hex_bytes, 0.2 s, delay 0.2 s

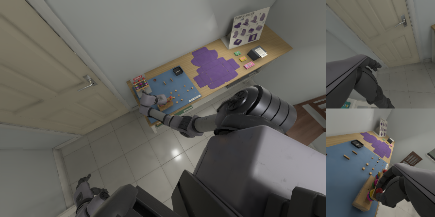R -19 878 350, 0 100 1, 89 0 46, 9, tips 12 35 123, 21 58 124, 5 61 125, -12 43 56, -28 40 51. L -347 695 -182, 0 100 0, 86 0 -51, 96, tips 15 12 123, 26 -105 124, 5 -106 125, -16 -106 122, -40 -102 103. Base. Camera 1861, 0 95 32, 100 0 0

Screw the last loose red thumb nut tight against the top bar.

8018007FE7EA810B36FFF80C80B7F3800800800800800800800800800800800800800800800800800800000800800800800800800800800800800800800800800800800800800
